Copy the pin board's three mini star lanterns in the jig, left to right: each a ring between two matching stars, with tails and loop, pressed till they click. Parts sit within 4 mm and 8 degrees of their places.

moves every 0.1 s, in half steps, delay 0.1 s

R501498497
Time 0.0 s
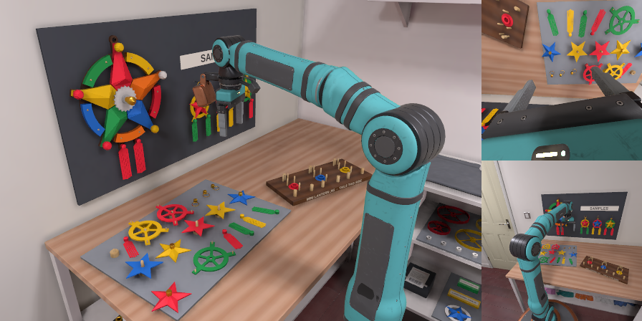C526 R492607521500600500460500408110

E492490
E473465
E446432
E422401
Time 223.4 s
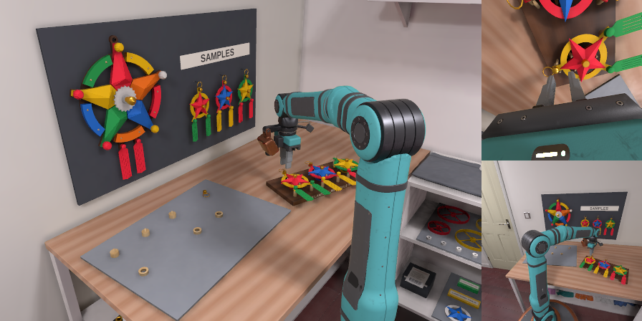C526 R537658557500600500549500413026

R431498484500456500500
R432496484500456500500
R431496485500456500500
R431498485500456500500
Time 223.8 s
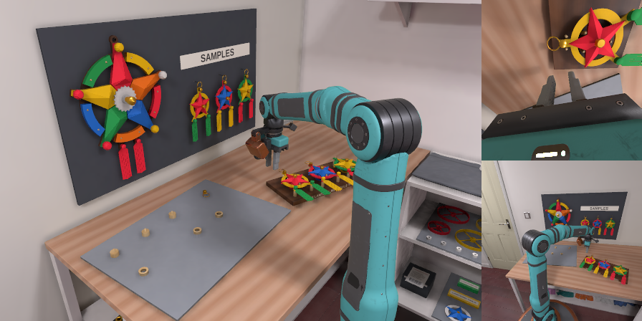C526 R524658555501600500571500430026

R431498484499456501500
R432498485498456501500
R431498484501456502500
R431498485501456502500
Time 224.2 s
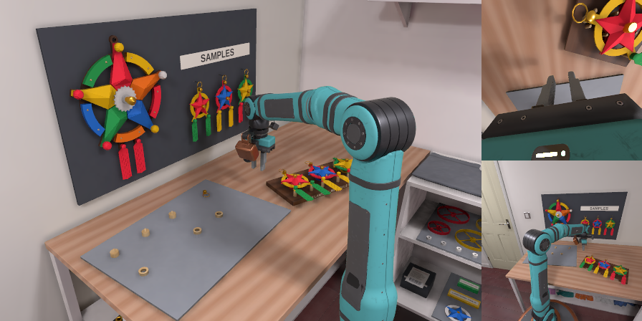C526 R511658552500600500588500452026

R431496483501456502500
R432496485500456500500
R431496485500454500500
R431498485500454500500
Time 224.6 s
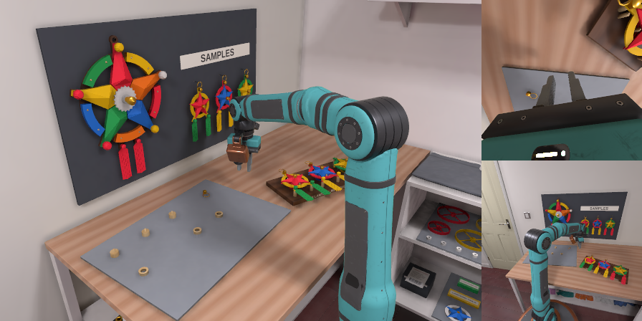C526 R498658550500600501598500479026

R431498484500456500500
R431498483500456500500
R429498484500456500500
R426504484500456502500
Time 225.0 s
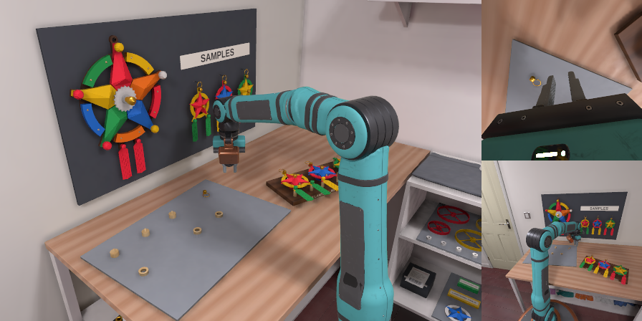C526 R484658547501600501599499511026

R419508482500458502500
R416522481500464502500
R416536481500470500500
R435546486500482500500
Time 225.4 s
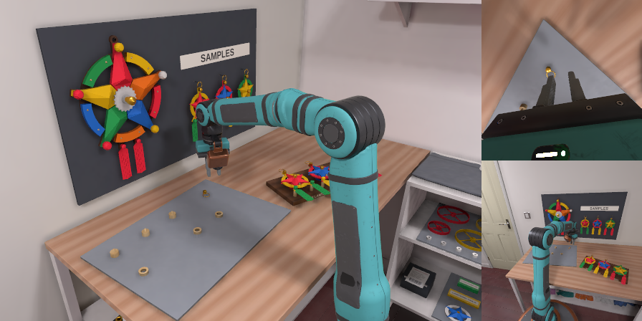C526 R468663544500600500594499533026

R461544489500490500500
R483540494
R495532496
R499520497
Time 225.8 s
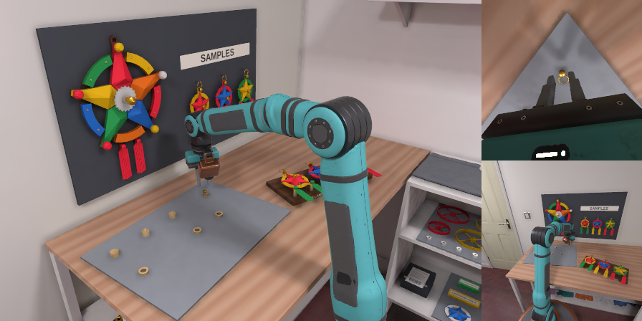C526 R465670543500600500593499536026

hold
hold
hold
R500506500
R500516500
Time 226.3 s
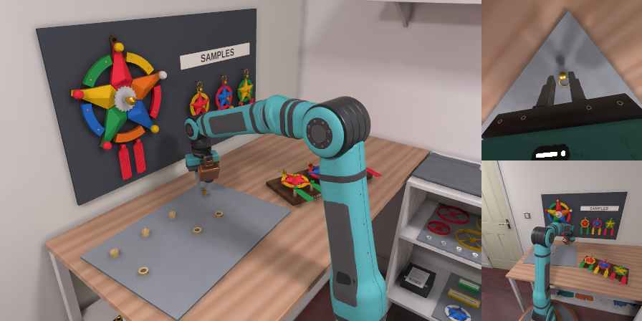C526 R465672543500600500593500536026

R500524500
R501522498
R501516498
hold
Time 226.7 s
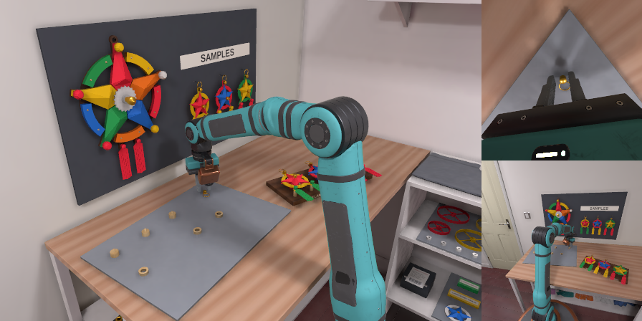C526 R464676544500600500593500536026

R501500498
hold
R501498498500500500474
hold
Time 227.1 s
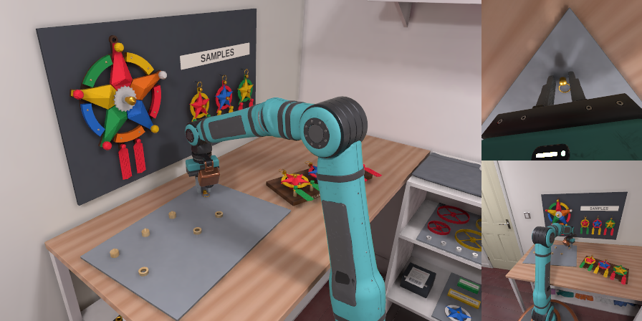C526 R464677544500600500593500536018

hold
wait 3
R501478498
R504456500
R518426503
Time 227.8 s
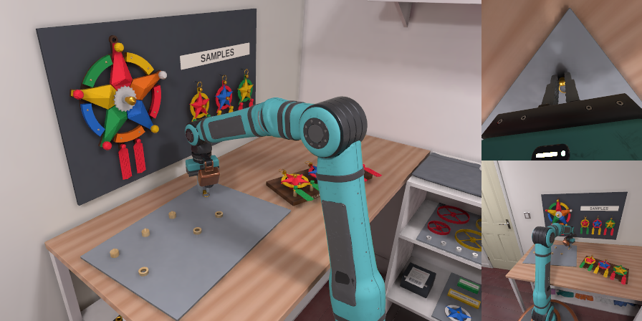C526 R464675544500600500593500536013

R537414510500504500500
R561420519500516500500
R577440527500526500500
R581464528500536500500
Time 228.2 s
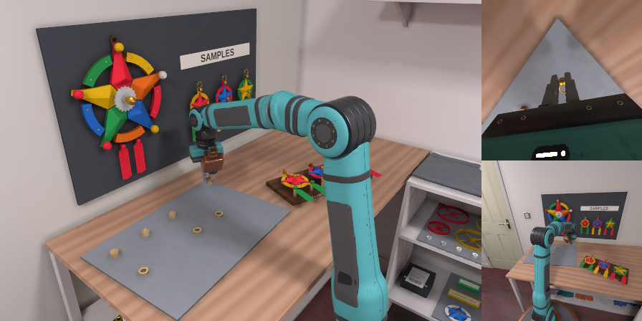C526 R474660547500600500596500528013

R574480526500540500500
R565490521502542500500
R560496520502542500500
R559498517500544500500
